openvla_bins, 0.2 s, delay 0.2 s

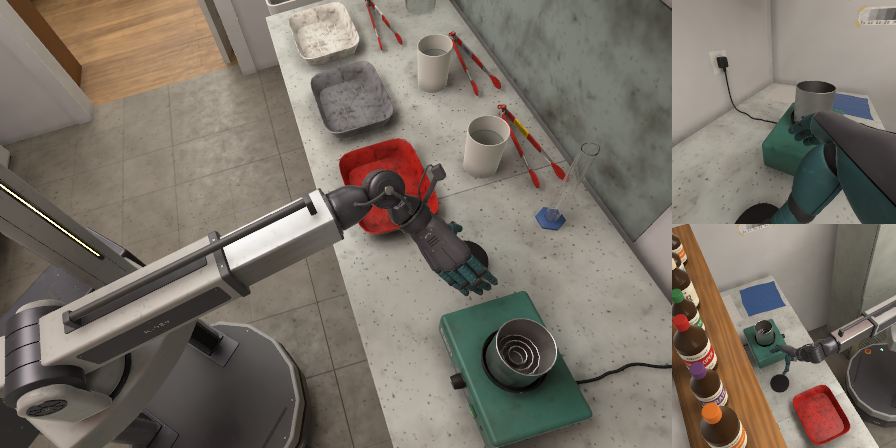R 268 59 819, 71 24 67, 30 76 -58, 93, tips 15 -19 117, 21 113 114, 4 113 118, -13 114 115, -28 110 93. Camera 903, -14 -50 -85

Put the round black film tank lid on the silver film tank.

130 127 149 125 122 131 255 128 128 128 128 128 128 128 128 128 128 128 128 128 128 128
